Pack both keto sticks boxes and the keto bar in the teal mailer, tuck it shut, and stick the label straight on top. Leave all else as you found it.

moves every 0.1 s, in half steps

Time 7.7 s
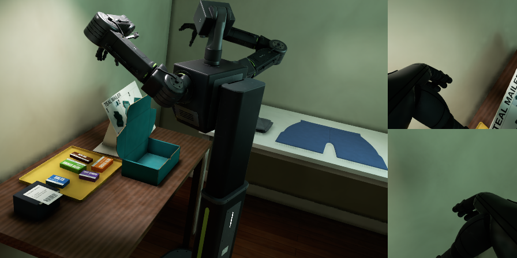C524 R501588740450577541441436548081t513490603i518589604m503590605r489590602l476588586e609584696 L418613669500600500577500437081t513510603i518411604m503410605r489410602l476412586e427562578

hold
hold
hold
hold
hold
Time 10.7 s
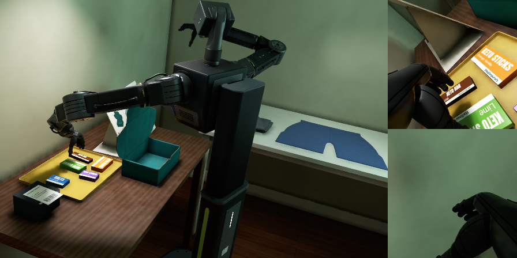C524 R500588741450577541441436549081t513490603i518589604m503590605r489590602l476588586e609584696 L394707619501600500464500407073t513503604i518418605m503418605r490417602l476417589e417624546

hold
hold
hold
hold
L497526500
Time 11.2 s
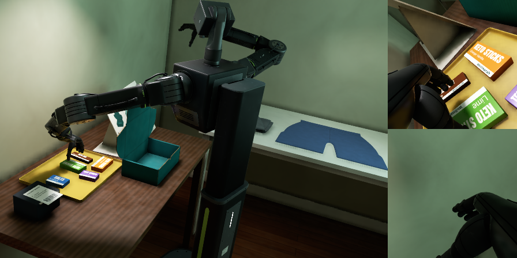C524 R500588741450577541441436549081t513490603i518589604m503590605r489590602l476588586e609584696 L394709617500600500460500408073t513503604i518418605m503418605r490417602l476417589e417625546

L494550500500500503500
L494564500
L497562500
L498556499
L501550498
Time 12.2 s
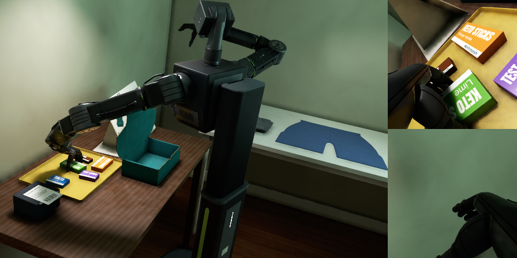C524 R500588741450577541441436549081t513490603i518589604m503590605r489590602l476588586e609584696 L393724618499600500460500408069t513501605i518420605m503420605r490419602l476419589e420636553

Lt500488500i500513500m500512500r500512500l501507503
Lt500498500i500502500m500501500r500507500l500507502
Lt500493500i500504500m500502500r500506500l500508501
Lt500487499i500507500m500503500
Lt501483499i500509500m500506500l500502500
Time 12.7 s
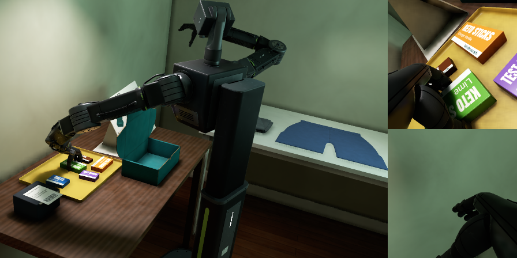C524 R500588741450577541441436549081t513490603i518589604m503590605r489590602l476588586e609584696 L393724618499600500460500408051t513492605i518429605m503428605r489429602l477429591e420636553

Ll500502500
Lt500485498i500510499m500505499r500503500l500504500
Ll500502500
Lt499485498l500502500
Li500508500m500503500l500502500
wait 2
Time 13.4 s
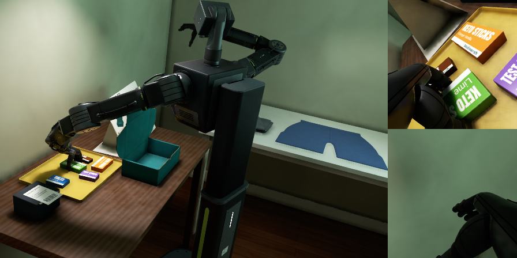C524 R500588741450577541441436549081t513490603i518589604m503590605r489590602l476588586e609584696 L393724618499600500460500408050t514492604i518430605m503429605r489430602l477431591e420636553

hold
hold
L501498498
hold
Lt498484498l501503501
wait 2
L508462488500496497500l501501500e490466475
L518428473500494494500
L540414445502488489500
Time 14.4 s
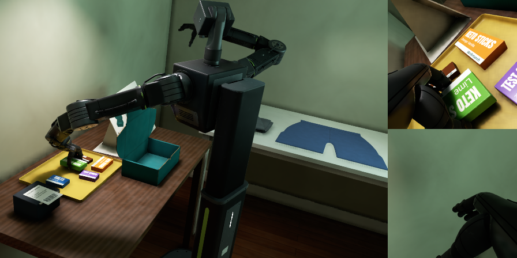C524 R500589741450577540441436549081t513490603i518589604m503590605r489590602l476588586e609584696 L394718616500600500462500407050t513492604i518430605m503429605r489430602l477430592e419632550

L562420416502482483500
L577432397504476477500
L585440388504476474500
L589442389502478473500
L594440393500484473500
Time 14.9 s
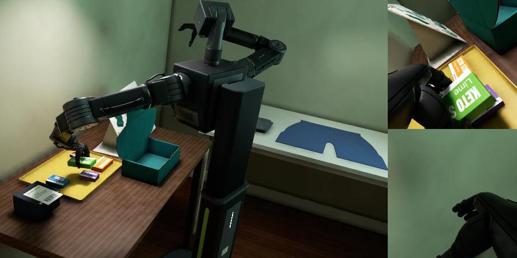C524 R500588740450577541441436549081t513490603i518589604m503590605r489590602l476588586e609584696 L407707598513599503475506403050t513492604i518430605m503429605r489430602l477430592e424620525

L598436400497494473500
L602430408497502473500
L608426419494512473500
L612422433492518472500
L620422454491524474500
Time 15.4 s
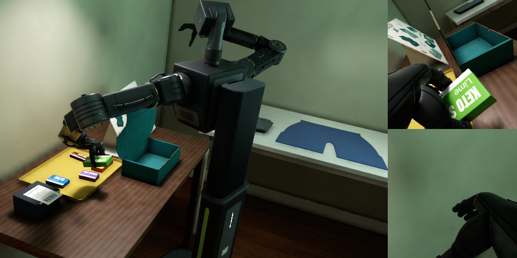C524 R500588740450577541441436549081t513490603i518589604m503590605r489590602l476588586e609584696 L427693581529596500475507403050t513492604i518430605m503429605r489430602l477430592e435610508

L626426477493526475500l499501500
L631432505493526478500
L632438528494522479500
L631448551495520482500l500502500
L628456567496518486500
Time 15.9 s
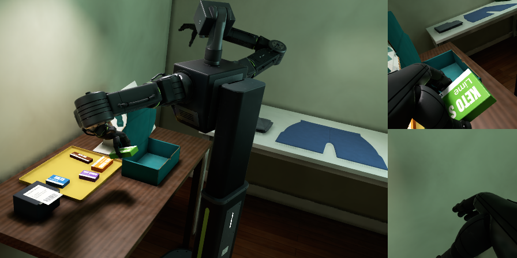C524 R501588740450577541441436549081t513490603i518589604m503590605r489590602l476588586e609585696 L455679583542590489461507408050t513492604i518430605m503429605r489430602l477430591e439606504

L622472583498514493500
L613488596500510500500e433548580
L598514607504504514500l501503501e423556603
L578538614507498525500
L556562613511492536500
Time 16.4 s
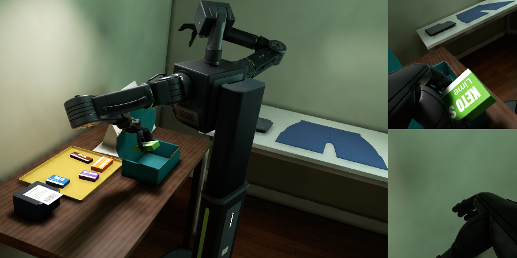C524 R500588741450577541441436549081t513490603i518589604m503590605r489590602l476588586e609585696 L473681602535593486456503410050t513492604i518430605m503429605r489430602l477431592e427616519

L536576608514488542500l500501500
L521586603516484546500
L512592598517484547500
L507602586518484543500
L505602571517486536500
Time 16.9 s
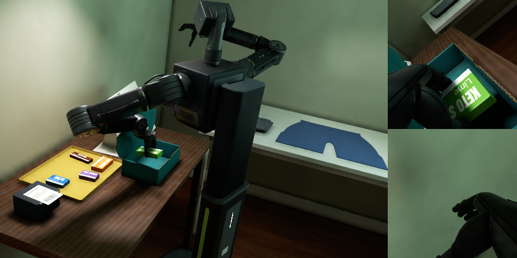C524 R501588741450577541441436549081t513490603i518589604m503590605r489590602l476588586e609585696 L476700621508600496463499407050t513492604i518430605m503429605r489429602l477430592e422634541

L503578545511490523500
L503546524507494514500
hold
hold
hold
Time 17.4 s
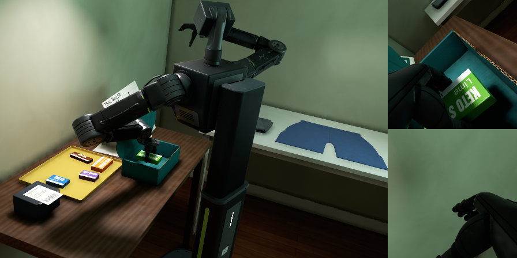C524 R501588741450577541441436549081t513490603i518589604m503590605r489590602l476588586e609585696 L476708626500600500467500406050t513492604i518430605m503429605r489429602l477430592e425643546

hold
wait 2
L500530497500502500500
L501558496500504500500
L500578494500506500500
L500578494
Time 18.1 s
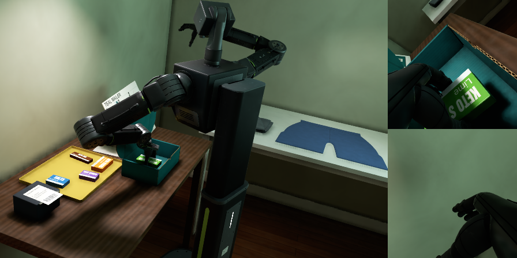C524 R501588741450577541441436549081t513490603i518589604m503590605r489590602l476588586e609585696 L476714626500600500465500406050t513492604i518430605m503429605r489429602l477430592e427646546

L500566494
L501550496t499488499i500506499r501502500
L500532497t500496500i500502500m500501500r500501500l500501500
Lt500501500i500499500m500499500r500499500l500499500
Lt500501500i500498500m500498500r500498500
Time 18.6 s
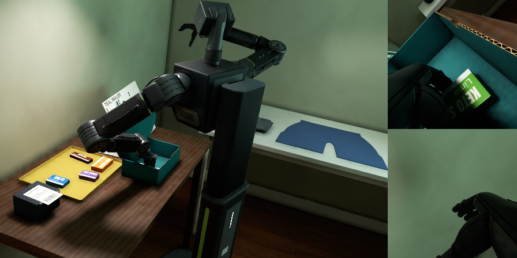C524 R501588741450577540441436549081t513490603i518589604m503590605r489590602l476588586e609585696 L476724626500600500464500407052t513494604i518429605m503429605r489429602l477430592e429650547

Lt500501500i500498500m500498500r500497500
Lt500502500i500498500m500497500r500497500l500498500
Lt500506500i500495500m500494500r500495500l500495500
Li500495500r500494500l500493499
Li500496500r500496500
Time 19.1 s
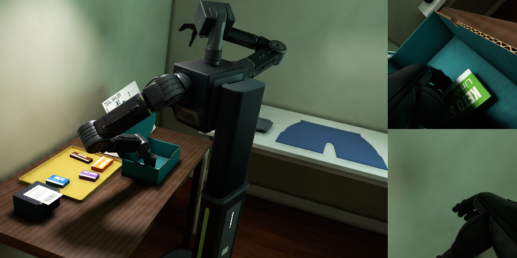C524 R501588741450577541441436549081t513490603i518589604m503590605r489590602l476588586e609585696 L476724626500600500464500407062t513498605i518424605m503423605r489424602l477425591e430650547

Ll500497499
Ll500498499
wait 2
L501460498t500503500i500496500m500496500r500496500l500496498
L500418497500502500500
L499382492501508498500e463438491
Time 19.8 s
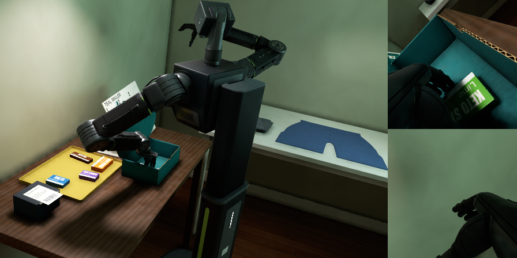C524 R501589741450577540441436549081t513490603i518589604m503590605r489590602l476588586e609585696 L476720626500600500464500407072t513503604i518418605m503419605r489418603l478421590e428648547

L499370483500516500500
L498374472500528500500
L495382463500540500500
L494394458500548500500
L491404455500550500500
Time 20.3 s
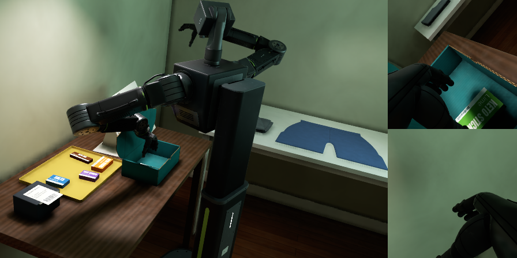C524 R501589741450577541441436549081t513490603i518589604m503590605r489590602l476588586e609585696 L475696621499600501447500415073t513503604i518418605m503418605r489417602l478421590e420631544

L486410453500550500500
L478414452500550500500
L466414451501550498500
L451412449501550498500
L434412448503550497500
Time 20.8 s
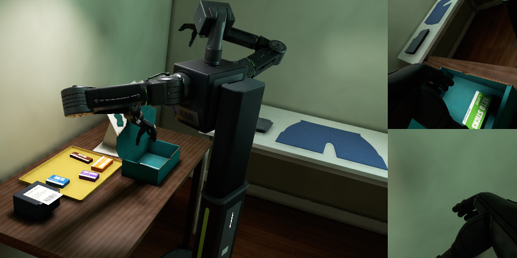C524 R501588741450577540441436549081t513490603i518589604m503590605r489590602l476588586e609585696 L469679612498600501422500437073t513503604i518418605m503418605r489417602l478421590e418614536

L419412447503550497500
L403416450504548498500
L393420452505546497500
L384432460504546495500
L376446471501548496500e496480502
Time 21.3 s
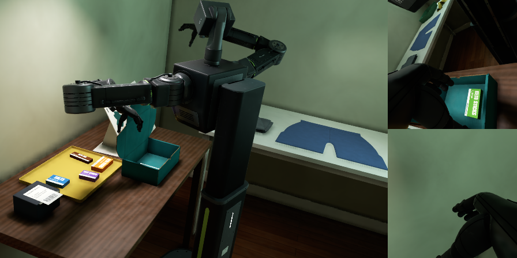C524 R501588741450577541441436549081t513490603i518589604m503590605r489590602l476588586e609585696 L453665603500600504407501462073t513503604i518418605m503418605r489417602l478421590e423606523

L376472490500550494500e477484538
Re500498500 L379498508498550496500e465480573
L390532531498548496500e456480605
L405562547498546496500e455474628
L426588557503542500500e460488637
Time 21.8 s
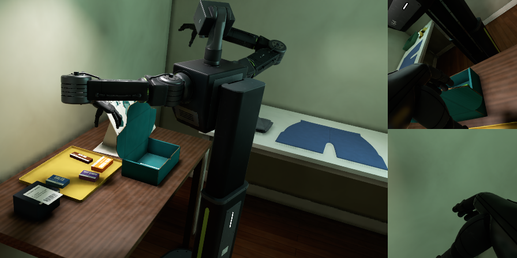C524 R500588741450577541441436549081t513490603i518589604m503590605r489590602l476588586e609584696 L428665605506600503400506497073t513503604i518418605m503418605r489417602l478421590e417602537

L446606562509536502500e469514627
L466618563514532505500e482540612
L481626561519528503500e491560596
L493630560521524503500e499570587
L498634560523522504500e507578580
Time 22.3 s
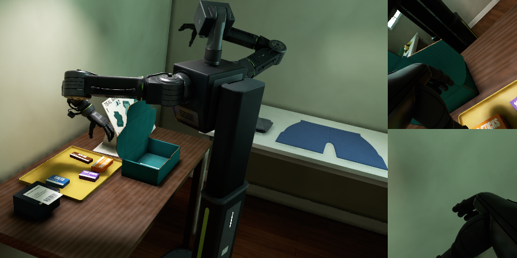C524 R500588741450577541441436549081t513490603i518589604m503590605r489590602l476588586e609584696 L421687617508599510402506519073t513503604i518418605m503418605r489417602l478421590e413609559

L504634559526520504500e514582576
L508628555524518505500e519582570
L508594539520512504500
L506554521
hold
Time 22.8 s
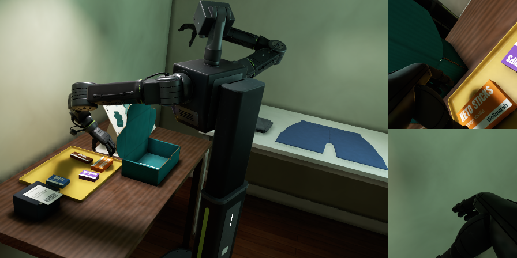C524 R500589741450577540441436549081t513490603i518589604m503590605r489590602l476588586e609584696 L422708627508597522405501530073t513503604i518418605m503418605r489417602l478421590e415623571

hold
hold
hold
L501536498
L500570500
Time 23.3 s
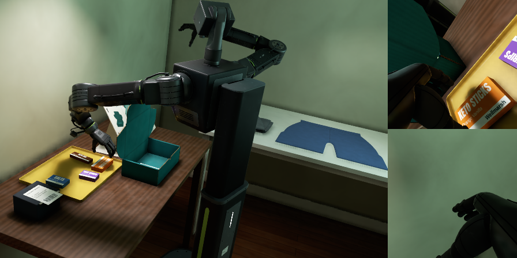C524 R501588741450577541441436549081t513490603i518589604m503590605r489590602l476588586e609584696 L422710628508597523405500531073t513503604i518418605m503418605r489417602l478421590e416624571

L501588498499500502500
L501582498
L503558497e520536528
hold
L500512497
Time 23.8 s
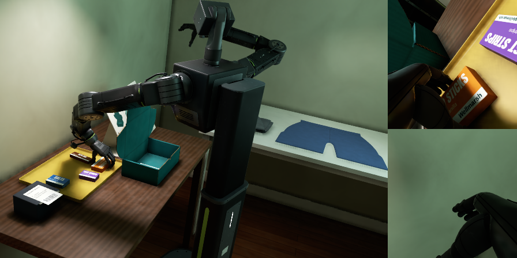C524 R500588741450577540441436549081t513490603i518589604m503590605r489590602l476588586e609584696 L422724628507597523405500531073t513503604i518418605m503418605r489417602l478421590e420633577

Lt500497500i500503500m500503500r500502500l499504502
Lt500491500i500508500m500508500r500507500l499506502
Lt500488500i500512500m500512500r500511500
Lt500495500i500505500m500503500r500506500l500502500
Lt500495500i500505501m500501500r500506500l499500499
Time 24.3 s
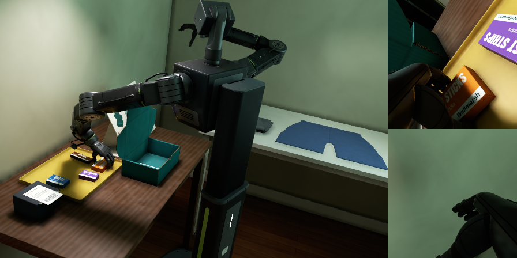C524 R501588741450577541441436549081t513490603i518589604m503590605r489590602l476588586e609584696 L422724628507597523405500531056t513494605i517424605m503427605r489427602l478429593e420633577

Lt500489500i500508501m500502500r500504500l499500499
Lt501484499i500511500m500505499l499499499
Lr500502500l499499499
Lt500486498m500506499l499500498
Lt499486498i500509500
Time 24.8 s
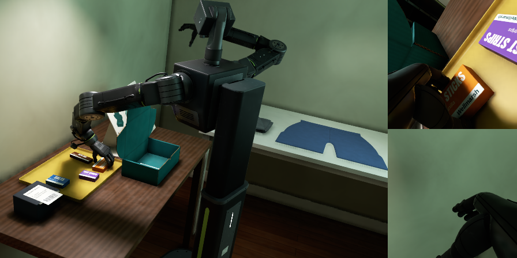C524 R501588741450577541441436549081t513490603i518589604m503590605r489590602l476588586e609584696 L422724628507597523405500531051t514490605i517427605m503427605r489428603l477432593e420633577

hold
Lm501506500
hold
L500496497
L499468486
L498436469503498500500
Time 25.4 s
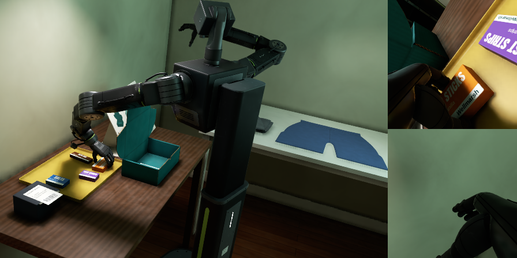C524 R501589741450577540441436549081t513490603i518589604m503590605r489590602l476588586e609584696 L422723627507597522405500531050t513490605i517427605m504427605r489428603l477432591e420633576

L497424434504496498500
L498432400505494497500e473440386
L497444373505492494500
L499452361505490494500
L508448361502486494500
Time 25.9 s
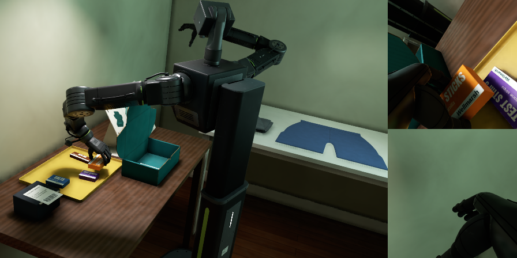C524 R501588741450577541441436549081t513490603i518589604m503590605r489590602l476588586e609584696 L421711610507596526404500527050t513490605i517428605m504428605r489428603l477431591e415621554

L518440364501480496500
L530426375497472497500
L541414387493464499500
L552404404490458499500
L560402422487454499500
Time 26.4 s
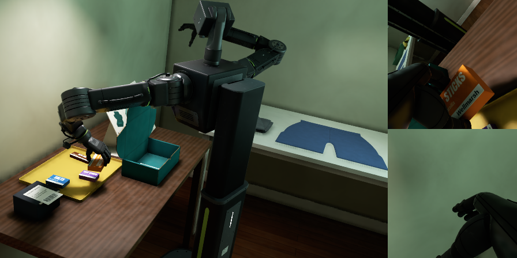C524 R500588740450577541441436549081t513490603i518589604m503590605r489590602l476588586e609584696 L426697586503597525400501508050t513490605i517428605m504428605r489428603l477431591e423612524

L570408442486452498500
L581422459484452497500
L592442480485452492500
L605462499485452487500
L616486522486454482500
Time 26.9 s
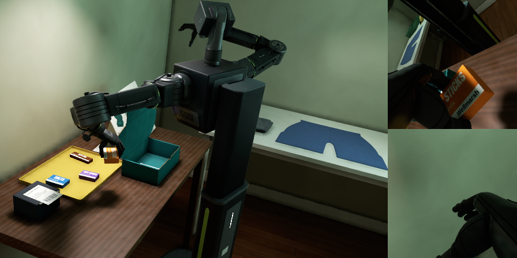C524 R500588740450577541441436549081t513490603i518589604m503590605r489590602l476588586e609585696 L441683578498599516403502475050t513490605i517428605m504428605r489428603l477431591e438607505

L621508544487456481500
L618522566490456484500
L609532585494456489500
L597534601500454494500
L587534613501456498500e421544612
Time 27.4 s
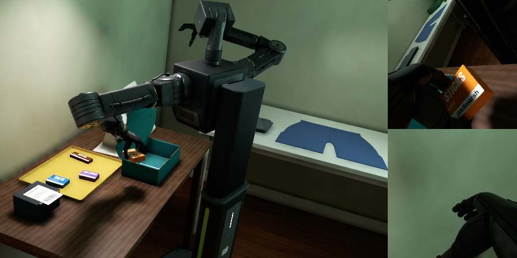C524 R500588740450577541441436549081t513490603i518589604m503590605r489590602l476588586e609585696 L461686588502600508414506450050t513490605i517428605m504428605r489428603l477431591e431611512

L576532622505456504500
L571530629506458505500
L563528635509458508500
L556528639511456512500
L549530644511454515500
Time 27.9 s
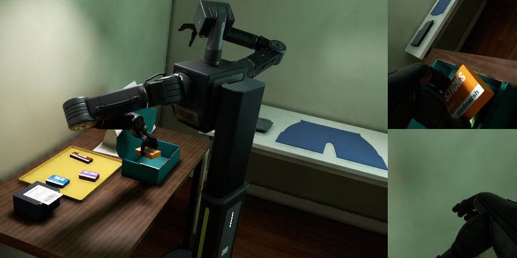C524 R500589741450577541441436549081t513490603i518589604m503590605r489590602l476588586e609584696 L475694615495600508433502426050t513490605i517428605m504428605r489428603l477431591e420627538

L545530646510452516500
L542532646510452516500
L542534640510454516500i500507500m499505499r501503499e560612638
L536548622508460515500
L532556600505468512500
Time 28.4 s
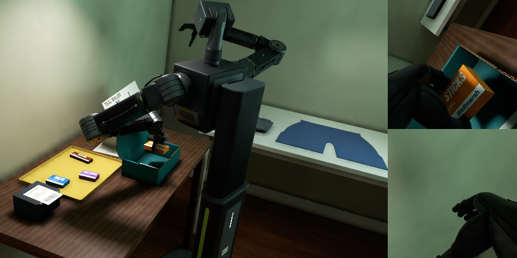C524 R501589741450577541441436549081t513490603i518589604m503590605r489590602l476588586e609584696 L482701640483598508456500410050t513490605i517428605m503428605r489428602l477431591e428650564

L521548564503478508500
hold
L505512512
hold
hold
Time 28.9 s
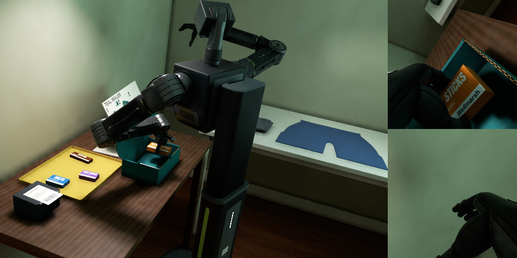C524 R501588741450577541441436549081t513490603i518589604m503590605r489590602l476588586e609584696 L485708651478597507467499406050t513490605i517427605m503428605r490428602l477431591e435657571

L500500500502500501500
hold
hold
L497528495503504500500
L495556493
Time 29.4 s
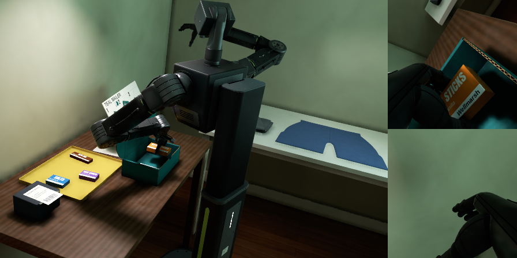C524 R501589741450577540441436549081t513490603i518589604m503590605r489590602l476588586e609584696 L484710651477597508466500406050t513490605i517427605m503428605r490428602l477431591e435657571

L495576490500506500500
L497576492500506500500
L498564493
L498548496t500489499i500506500m500504500r500502500
L500530497t500496500i500502500m500501500r500501500
